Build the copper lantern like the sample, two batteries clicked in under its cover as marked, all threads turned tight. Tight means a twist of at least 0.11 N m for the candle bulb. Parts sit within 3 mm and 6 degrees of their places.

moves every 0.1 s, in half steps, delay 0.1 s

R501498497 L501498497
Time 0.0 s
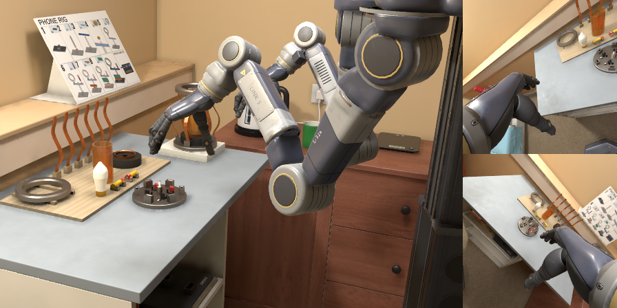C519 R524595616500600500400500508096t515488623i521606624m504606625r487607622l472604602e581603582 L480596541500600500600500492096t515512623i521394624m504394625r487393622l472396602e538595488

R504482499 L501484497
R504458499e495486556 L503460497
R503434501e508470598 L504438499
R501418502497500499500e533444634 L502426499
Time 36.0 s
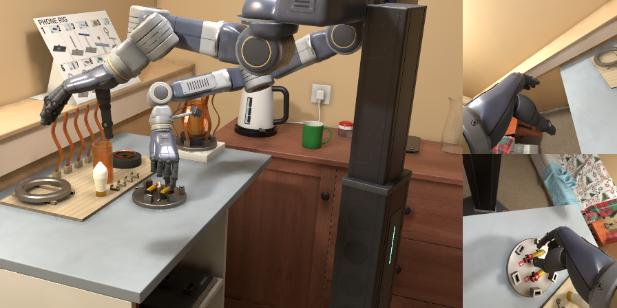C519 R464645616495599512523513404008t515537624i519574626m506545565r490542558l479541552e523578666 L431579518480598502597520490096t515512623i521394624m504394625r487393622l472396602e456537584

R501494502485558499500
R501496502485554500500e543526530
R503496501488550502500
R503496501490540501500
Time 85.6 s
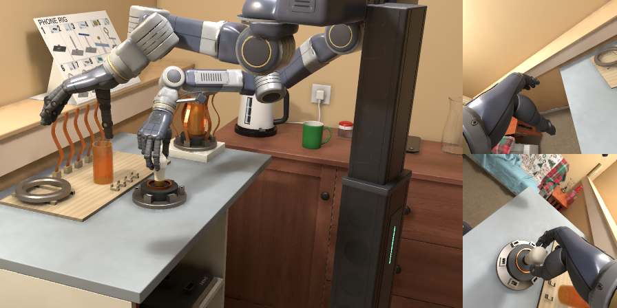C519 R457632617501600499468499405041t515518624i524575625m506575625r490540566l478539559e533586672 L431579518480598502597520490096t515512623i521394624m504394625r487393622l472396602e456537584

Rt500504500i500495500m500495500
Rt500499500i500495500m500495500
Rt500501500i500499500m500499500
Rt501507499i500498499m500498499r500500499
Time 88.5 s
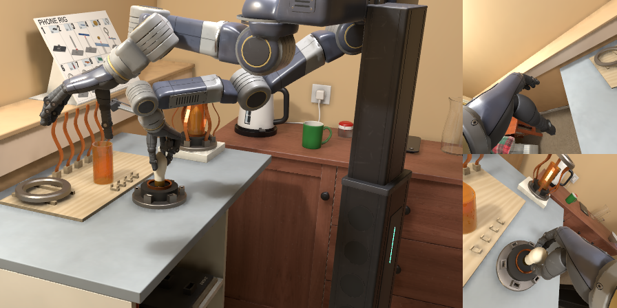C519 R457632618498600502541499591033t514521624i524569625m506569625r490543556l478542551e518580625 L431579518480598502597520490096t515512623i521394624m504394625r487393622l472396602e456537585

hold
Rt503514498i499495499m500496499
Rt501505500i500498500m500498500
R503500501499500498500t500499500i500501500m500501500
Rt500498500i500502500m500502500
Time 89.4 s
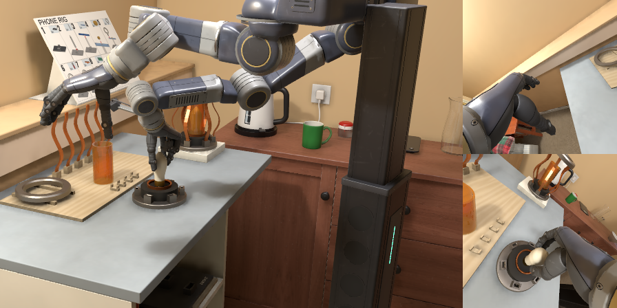C519 R457632618499600501541499591042t514516625i524574625m506573625r490543556l478542551e517580625 L430579518480598502597520490096t515512623i521394624m504394625r487393622l472396602e456537584

Rm501503500r500499504l501499504
Rt500501500r500498505l501499506
R503498501500498500500
R503498501500480500500r500498503l500499504
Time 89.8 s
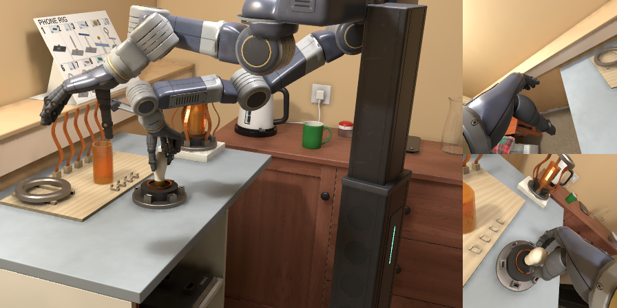C519 R458632618499600501540499591046t515516625i523577625m506577625r490541563l479540557e517580625 L431579518480598502597520490096t515512623i521394624m504394625r487393622l472396602e456537584

R503498501500458500500r500500502l500500502
R503500503500430500500r500500502e527548558
R503500501500406500500
R504500501500396500500
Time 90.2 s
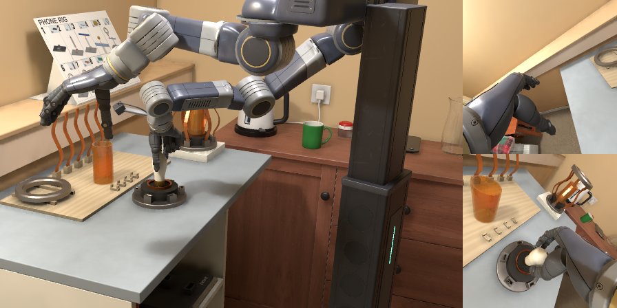C519 R457632618499600501500499600046t515516625i523577625m506577625r490540565l478539559e521587632 L431579518480598502598520490096t515512623i521394624m504394625r487393622l472396602e456537584

R502498499498396501500
R502498499498396501500e555534581
R501498497500394500500
R503498497500394500500
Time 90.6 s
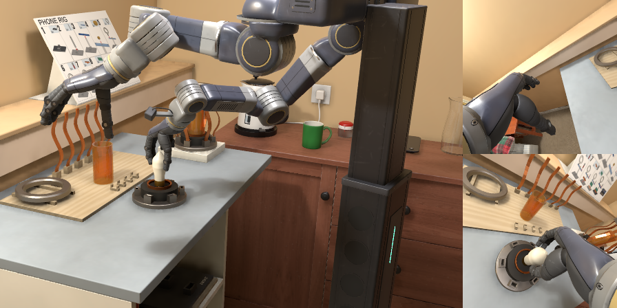C519 R457632618499600499428500569046t515516625i523577625m506577625r490540566l478539559e533597650 L431579518480598502597520490096t515512623i521394624m504394625r487393622l472396602e456537584

R504498499500394500500e554510569
R502498499498394501500
R500498500498396501500
R501496502498402501500e505472555
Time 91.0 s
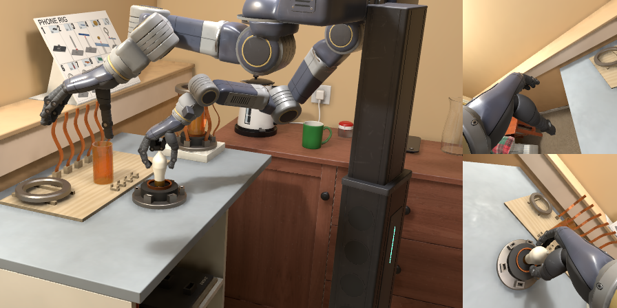C519 R457633617500600499400500495046t515516625i523577625m506577625r490540566l478539559e544599665 L431579518480598502597520490096t515512623i521394624m504394625r487393622l472396602e456537584

R501498502498406501500
R501498502500408500500
R501496502500408500500
R500496500497414499500
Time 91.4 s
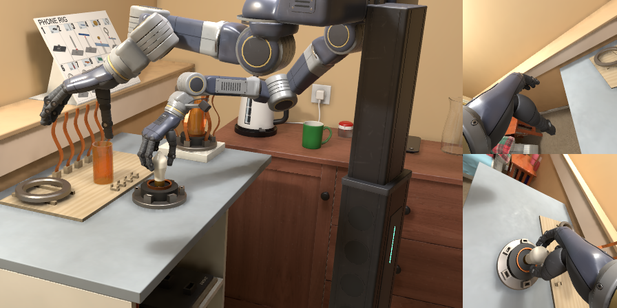C519 R457633618500600500429500430046t515516625i523577625m506577625r490540566l478539559e542592675 L431579518480598502597520490096t515512623i521394624m504394625r487393622l472396602e456537584

R501496497497430499500
R502496499498450501500
R503496501499476503500
hold
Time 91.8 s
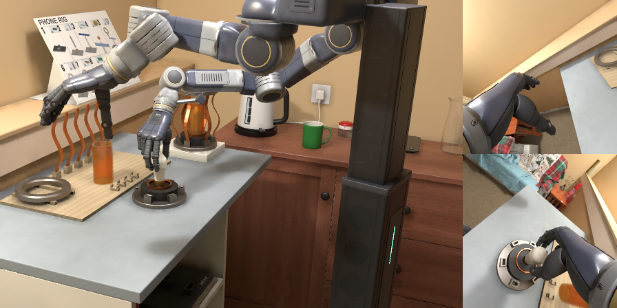C519 R457632617501600499468499405046t515516625i523577625m506577625r490540566l478539559e533586673 L430579518480598502597520490096t515512623i521394624m504394625r487393622l472396602e456537584

R504500501500500500500
hold
hold
R502498499t500506500i500495500m500495500
hold
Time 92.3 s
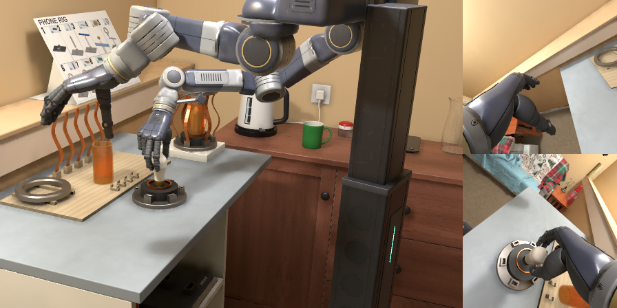C519 R457632617501600499468499405046t515516625i523577625m506577625r490540566l478539559e533585673 L431579518480598502597520490096t515512623i521394624m504394625r487393622l472396602e456537584

Ri500495500
Rt500500499i500495500m500495500
Ri500495500
Ri500499500m500495500
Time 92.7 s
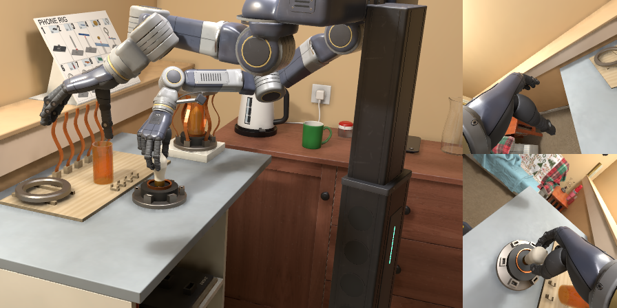C519 R457632617501600499468499405037t515520625i524572626m506571625r490540566l478539559e533585672 L431579518480598502597520490096t515512623i521394624m504394625r487393622l472396602e456537584

Rt500506499i500498499m500499499
Rt501513499i500496499m500498499r500500497l501500498
Rt502518497i499493498m500495498
Rr500500497l501500497
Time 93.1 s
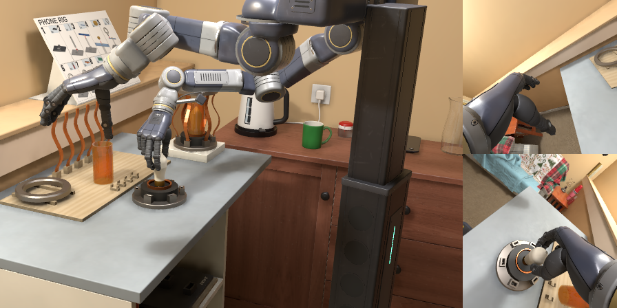C519 R457632617501600499468499405034t515521624i524570625m507570625r490540565l479539559e533585672 L431579518480598502597520490096t515512623i521394624m504394625r487393622l472396602e456537584

Rt501516497i499491498m499492498r500500497
Rl501500498
Rr500500497l500500498
Rl500500498
Rr500501497l500500498
hold
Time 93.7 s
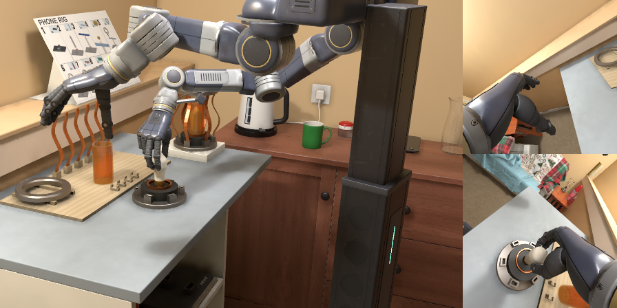C519 R457632617501600499468499405033t515522624i524570625m506569625r490540560l479539554e533585673 L431579518480598502597520490096t515512623i521394624m504394625r487393622l472396602e456537584

Rr500501498l500501498
R504500501500508500500
R504500501500528500500
R504500501500552500500r500501499l500501499
R503500501500576500500e547542497
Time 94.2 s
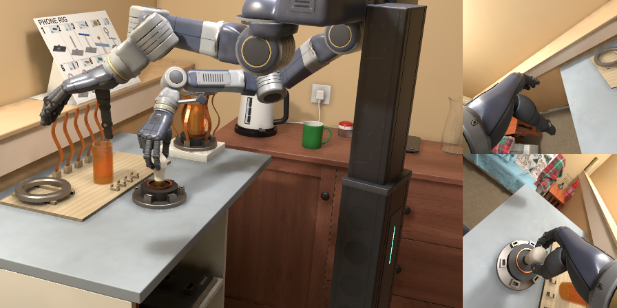C519 R457632617501600499459500409033t514522624i524570625m506569625r490541557l478540552e535587673 L430579518480598502597520490096t515512623i521394624m504394625r487393622l472396602e456537584

R503500501500592500500
R503500501500596500500t503516496r499501499l500501499
R503500501500596500500
R503500501500600500500
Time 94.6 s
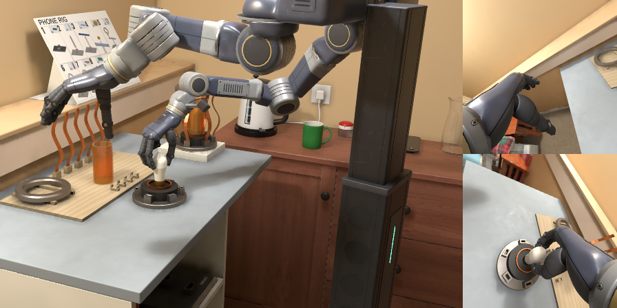C519 R457632617500600498412500452033t514522624i524570625m506570625r490542556l478541551e545596672 L431579518480598502597520490096t515512623i521394624m504394625r487393622l472396602e456537584

R503500501502604499500
R503500501502606499500
R503500501502608499500e449494439
R503500501502608499500
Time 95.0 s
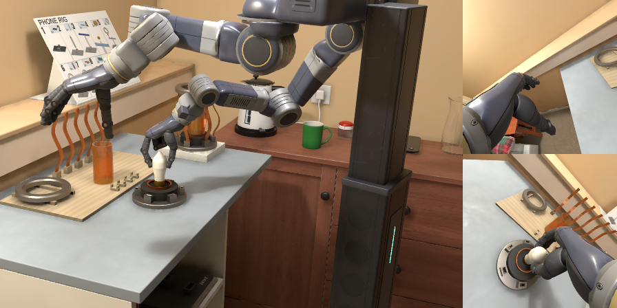C519 R457632618499600498404500527033t515522624i524570625m506569625r489543556l478542551e543601660 L431579518480598502597520490096t515512623i521394624m504394625r487393622l472396602e456537584

R501500502502606499500
R503500503502606499500
R503500503502608499500e438452419
R503500501502608499500
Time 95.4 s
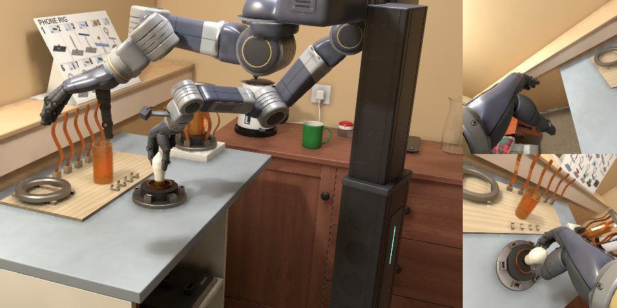C519 R457632618498600500453499588033t515521624i524569625m506568625r489543556l478542551e530596644 L431579518480598502597520490096t515512623i521394624m504394625r487393622l472396602e456537584

R503500501499604498500
R504500501499586498500
R504498501499562498500
R504498501499536498500
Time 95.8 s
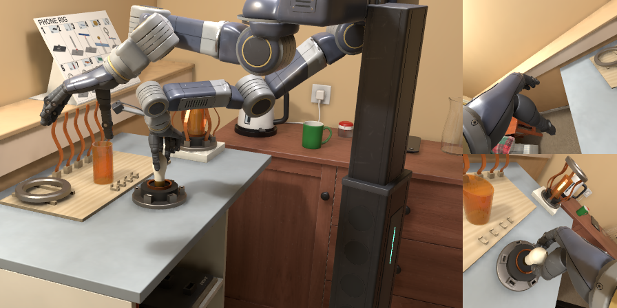C519 R457632618498600501526499597033t513521624i524568625m505568625r489543556l478542551e520584627 L431579518480598502597520490096t515512623i521394624m504394625r487393622l472396602e456537585

hold
hold
Rt504514498i499495499m501495498
Rt502505499i499498499m500498499
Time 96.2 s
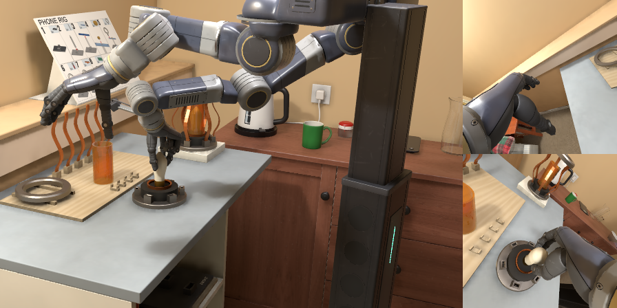C519 R457632618499600501541499591033t513521624i524568625m506569625r489543556l478542551e518580624 L431579518480598502597520490096t515512623i521394624m504394625r487393622l472396602e456537585

Rt500499500i500501500m500501500
Rt500498500i500502500m499502500
Rt500497500i500503500m500503500
Rt500497500i500504500m500504500
Rt501496500i500506500m500506500r500498503l500499501
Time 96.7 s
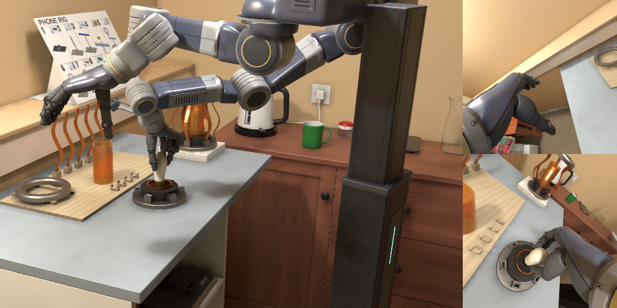C519 R457632618499600501541499591039t513517624i524571625m505571625r489543556l478542551e517580624 L430579518480598502597520490096t515512623i521394624m504394625r487393622l472396602e456537584

Rt502498500m501505500r500498506l501497503
Rt502500500i500503500r501498506l501498506
Rr500500503l501499504
R504500501500498500500i500501500r500500502
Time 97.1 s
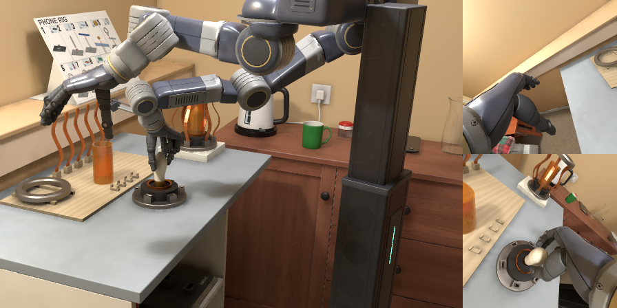C519 R457632618499600501541499591047t514515624i524576625m506577625r490540562l478539555e517579624 L431579518480598502597520490096t515512623i521394624m504394625r487393622l472396602e456537584

R503500501500480500500r500500502l500500502
R503498501500456500500
R503498503501430502500r500500502
R503500503501406502500r500500502l500500502e543558574
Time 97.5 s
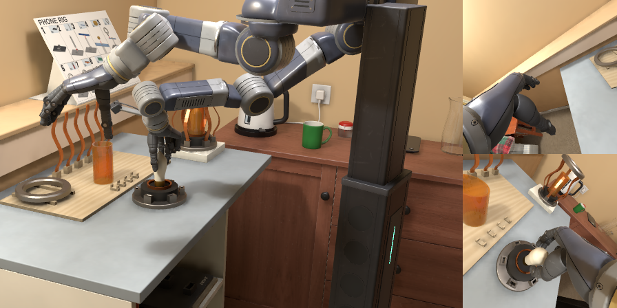C519 R457632618499600501518499598046t515516624i524577625m506577625r490540564l478540558e520584627 L430579518480598502597520490096t515512623i521394624m504394625r487393622l472396602e456537584

R504500501500396500500r500500502
R504498499499396498500l501500501
R501498497500396500500
R501498497498394501500e559530578
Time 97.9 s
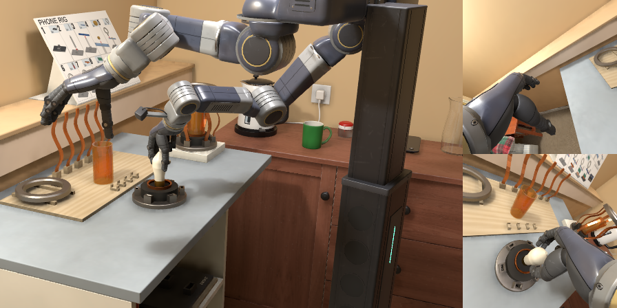C519 R457633618499600500443499582046t515516624i524577625m506577625r490540566l479539559e530596644 L431579518480598502597520490096t515512623i521394624m504394625r487393622l472396602e456537584

R501498497498394501500
R502498499500394500500
R502498499500396500500e541500560
R502498499498396501500
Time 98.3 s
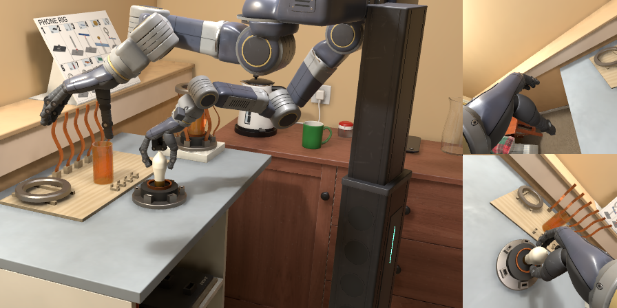C519 R457633617500600499401500515046t515516624i524577625m506577625r490540566l479540559e543601660 L431579518480598502597520490096t515512623i521394624m504394625r487393622l472396602e456537584

R501496502498398501500
R501498502498402501500
R501498502497404499500
R501498502499404498500
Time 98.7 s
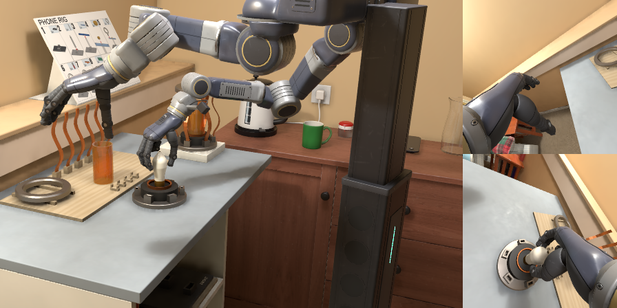C519 R458633617500600499419500442046t515516624i524577625m506577625r490540566l479540559e545597671 L431579518480598502597520490096t515512623i521394624m504394625r487393622l472396602e456537584

R500496500498414501500
R500494500496432501500
R502494499498456501500
R504496499500480500500
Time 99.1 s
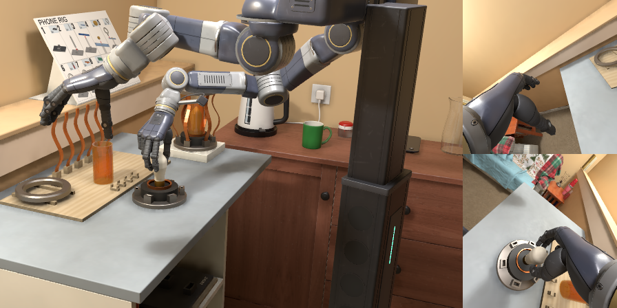C519 R457633617501600499464499407046t515516624i524577625m506577625r490540566l479540559e535588672 L430579518480598502597520490096t515512623i521394624m504394625r487393622l472396602e456537584

hold
hold
hold
R501500502t500505500i500496500m500495500
hold
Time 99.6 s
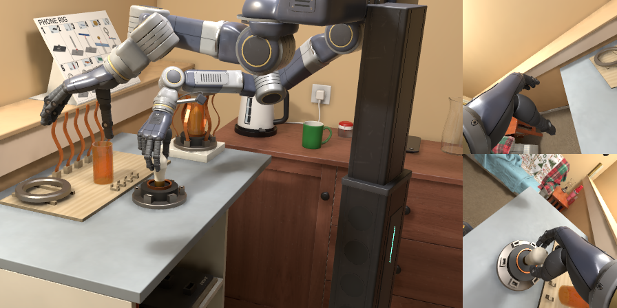C519 R457632617501600499469499405046t515516624i524577625m506577625r490540566l479540559e533587671 L431579518480598502597520490096t515512623i521394624m504394625r487393622l472396602e456537584

R503498501i500496500m500495500
Rt500504500i500496500m500495500
Rt500499500i500496500m500495500
Ri500496500m500498500
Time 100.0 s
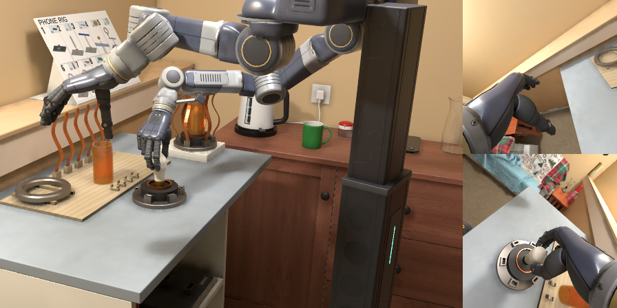C519 R457632617501600499469499405037t515520624i524572625m506571625r490540566l479540559e533587671 L431579518480598502597520490096t515512623i521394624m504394625r487393622l472396602e456537584

Rt500502500i499500500
Rt501509499i499498500m500496499r500500499l500500499
R505500503500504500500t501515498i499495499m500494498r500500497l500500497
R503500501500524500500t501516497i500493498m500492497e516508512
R503500501500546500500t501515497i500491498m499490497r500500497
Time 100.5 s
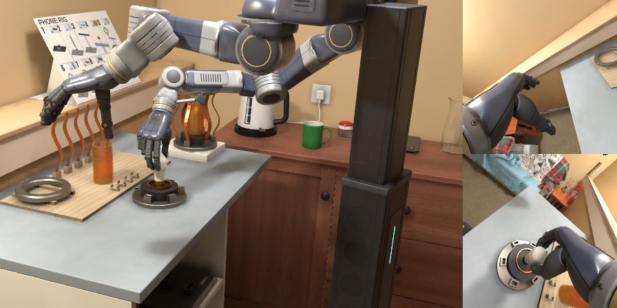C519 R457632617501600499467499405034t515522624i523571625m507570625r490540565l479540558e534587671 L431579518480598502597520490096t515512623i521394624m504394625r487393622l472396602e456537584

R504500501500568500500r500500497l501501498
R503500501500584500500l501501498
R503500501500590500500t502516496r500500497l501501498
R503500501501592502500l500500498
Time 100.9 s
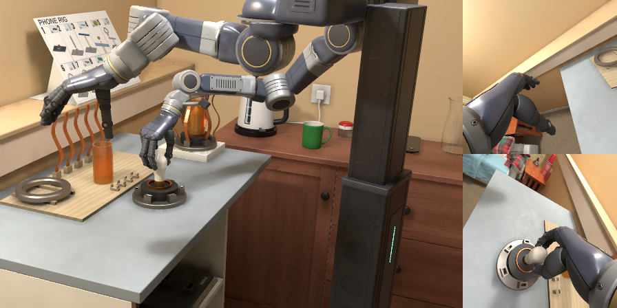C519 R457632618501600499427500432033t515522624i524570625m506569625r490540561l479540555e542593673 L431579518480598502597520490096t515512623i521394624m504394625r487393622l472396602e456537584

R503500501501594502500r500501497l500500498
R503500501500600500500
R503500501500606500500r500501498l500501498e473510443
R501500502502608499500
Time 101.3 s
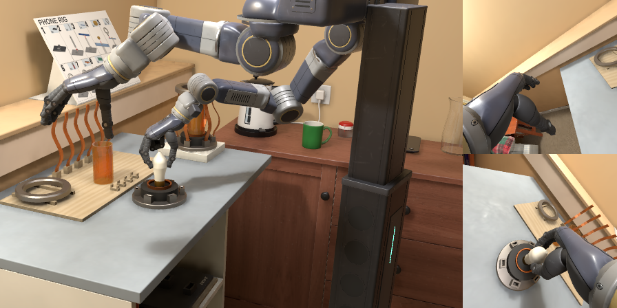C519 R457632618499600498400499497033t515522624i524570625m506569625r490541558l479541553e545600665 L431579518480598502597520490096t515512623i521394624m504394625r487393622l472396602e456537584

R501500504502606499500
R503500503502606499500m500492498r499501499
R503500503502608499500e434466425
R503500503502608499500
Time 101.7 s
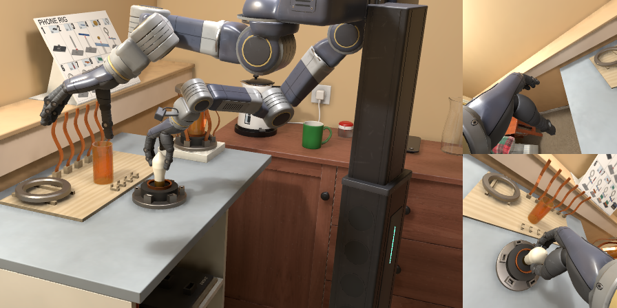C519 R457632618498600499429499571033t515521624i524569625m506568625r490541557l478542551e535598651 L431579518480598502597520490096t515512623i521394624m504394625r487393622l472396602e456537584

R503500501500606500500
R501500502499606498500
R503500501499596498500
R504500501499576498500i499496499m500494498r500501499
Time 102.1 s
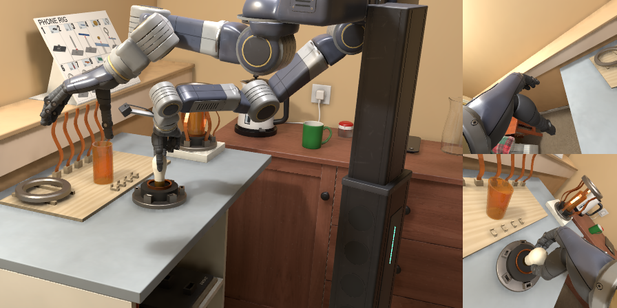C519 R457633618498600501502499600033t513520624i524567625m506568625r490542556l478542551e523588633 L431579518480598502597520490096t515512623i521394624m504394625r487393622l472396602e456537584

R504500501499550498500
R504500501499522498500
R504500501500506500500
hold
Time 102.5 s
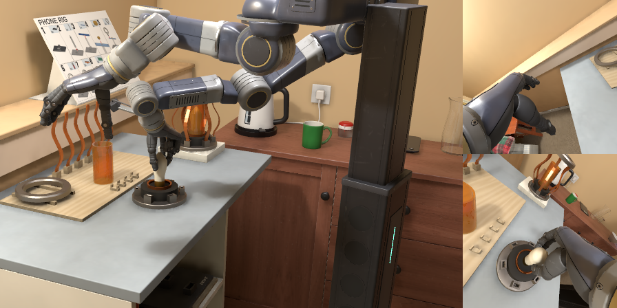C519 R457633618499600502541499591033t513521624i523568625m506568625r490543556l478542551e518580624 L430579518480598502597520490096t515512623i521394624m504394625r487393622l472396602e456537585

Rt505518497i499495499m500493497
hold
hold
R503500503t502510498i500497499m500496499
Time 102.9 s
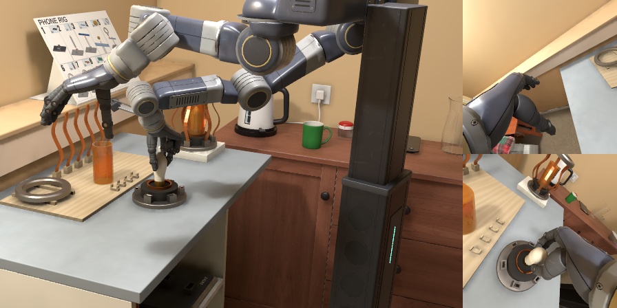C519 R457633618498600502541499591033t514521624i523568625m506568625r490543556l478542551e518580624 L431579518480598502597520490096t515512623i521394624m504394625r487393622l472396602e456537584

R503500503t500501500i500499500m500499500
Rt500498500i500501500m500501500
Rt500498500i500503500m500503500
Rt500497500i500504500m500504500
Rt501496500i500506500m500507500r500499502l500499502
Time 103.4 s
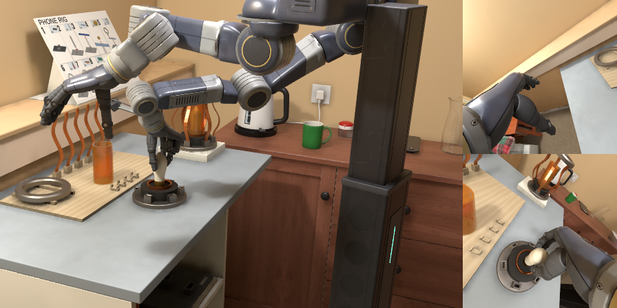C519 R457633618498600502541499591037t513518624i523570625m506570625r490543556l478542551e518580624 L431579518480598502597520490096t515512623i521394624m504394625r487393622l472396602e456537585

Rt502497500i500505500r500499504l500499503
Rt502499500i500504500l500499503
Rt501501500r500499506l501498506
Rr500500504l501499505
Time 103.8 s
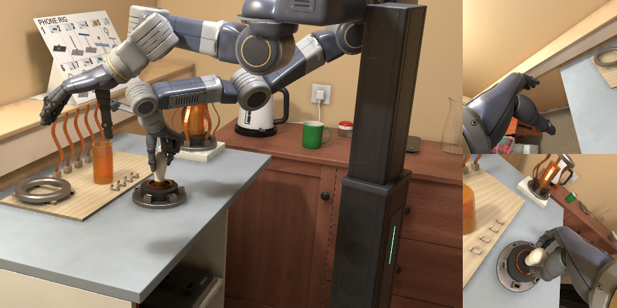C519 R457633618499600502541499591047t514515624i523576625m506577625r490542559l478541554e518580624 L431579518480598502597520490096t515512623i521394624m504394625r487393622l472396602e456537584

R503498501500490500500r500500503
R503498501500468500500r500500502l500500502
R503498501500442500500r500499503e524544547
R503500503500416500500r500500502
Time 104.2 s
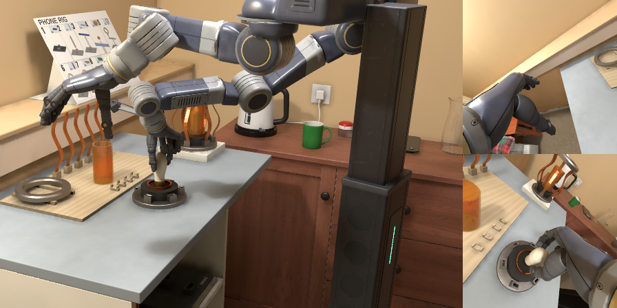C519 R457633618499600502531499595046t515516624i523577625m506577625r490541564l479539559e519582626 L430579518480598502597520490096t515512623i521394624m504394625r487393622l472396602e456537584

R504500501500400500500r500499501
R504498499498394501500
R502498499500394500500e555538581
R502498499500394500500
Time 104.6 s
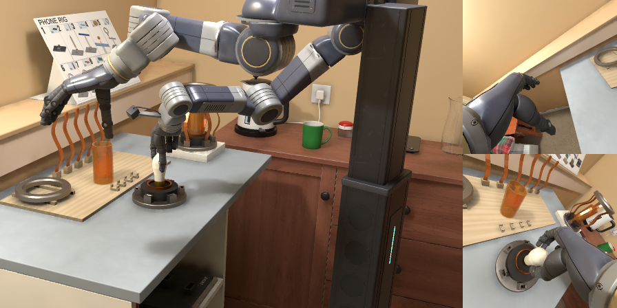C519 R457633618498600500460499592046t515516624i523577625m506577625r490540566l478539560e529595643 L431579518480598502597520490096t515512623i521394624m504394625r487393622l472396602e456537584

R501498497500394500500
R501498497500394500500e556518568
R502498499500394500500
R502498499498394501500e532492561
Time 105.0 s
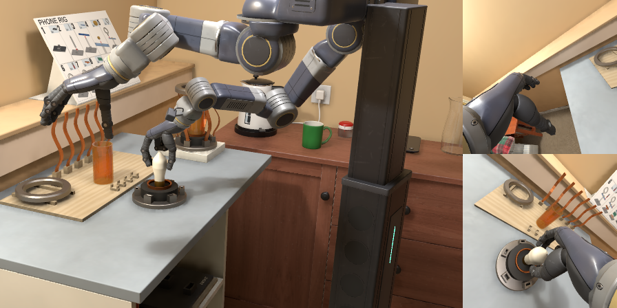C519 R457633618499600499406499534046t515516624i523577625m506577625r490540566l478539560e542601659 L431579518480598502597520490096t515512623i521394624m504394625r487393622l472396602e456537584

R502498499498396501500
R501498502498402501500
R501500502498406501500
R501498502499408498500
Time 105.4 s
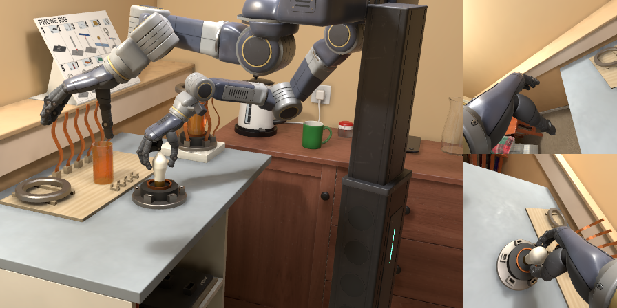C519 R457633617500600499410499457046t515516624i523577625m506577625r490540566l478539560e545597671 L431579518480598502597520490096t515512623i521394624m504394625r487393622l472396602e456537584

R501496502499408498500
R502496499498404501500
R502498499498398501500
R502496499498412501500
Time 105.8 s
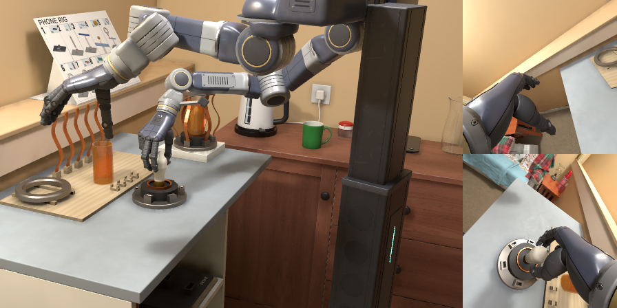C519 R457633618501600500460500408046t515516624i523577625m506577625r490540566l478539560e535587673 L431579518480598502597520490096t515512623i521394624m504394625r487393622l472396602e456537584

R503494497498434501500
R504496499500462500500
hold
hold
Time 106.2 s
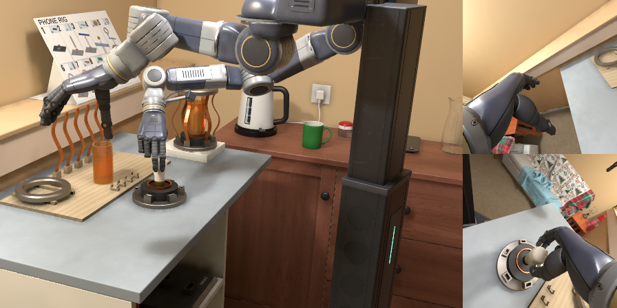C519 R457633617502600500510499401046t515516624i523577625m506577625r490540566l478539560e523579665 L430579518480598502597520490096t515512623i521394624m504394625r487393622l472396602e456537584

hold
R503500501501500502500t500503500i500498500m500498500
Rt500505500i500496500m500495500
Rt500505500i500496500
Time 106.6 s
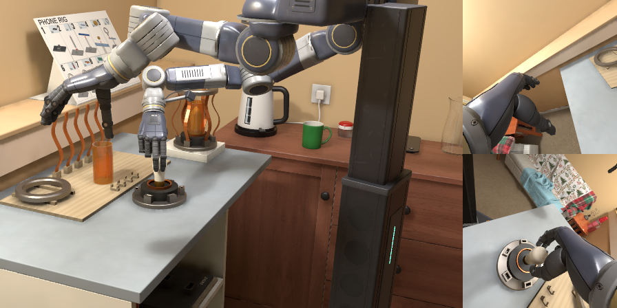C519 R457633618501600500511500401046t515516624i523577625m506577625r490540566l478539560e523579665 L431579518480598502597520490096t515512623i521394624m504394625r487393622l472396602e456537584

R504498501t500505500i500496500m501495500
R504498501498500501500t500504500i500496500m501495500
Rt500499500i500496500m500495500
Rt501502499i501500500m500499499
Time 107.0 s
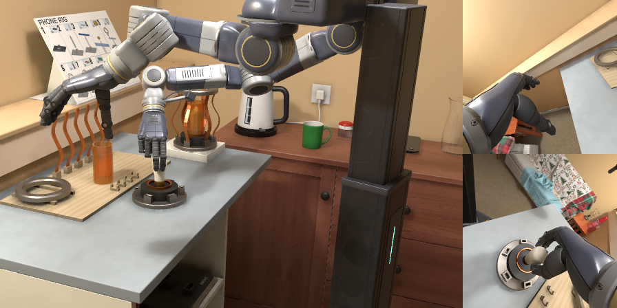C519 R457633617501600499511499401036t515521625i523572625m507571626r490540566l478539560e523579665 L431579518480598502597520490096t515512623i521394624m504394625r487393622l472396602e456537584

Rt501509498i500498499m500497498r500501499l501500499
R504500501500504500500t501516497i499496499m500494498r500500497l501500497
R504498501500522500500t501517497i499494499m500492498e514508518
R504498501502544499500i499493499r500500497l501500497
